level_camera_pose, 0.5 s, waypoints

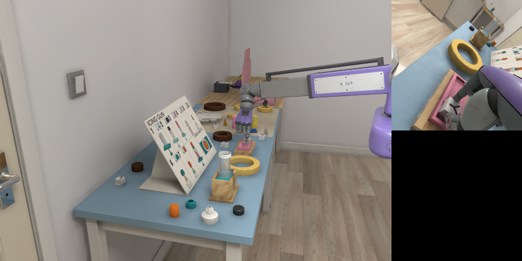R 233 543 1505, 0 100 0, -29 0 -96, 3, tips 15 31 121, 16 66 123, 7 32 70, -8 28 64, -17 31 56. Base. Camera 597, -1 32 95, 100 2 0
R558636626500600500471500404003t500500500i500500500m500500500r500500500l500500500 B500500500

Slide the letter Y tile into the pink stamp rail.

R556636617500600500471500404000t501514495i501485497r500500499l500500501
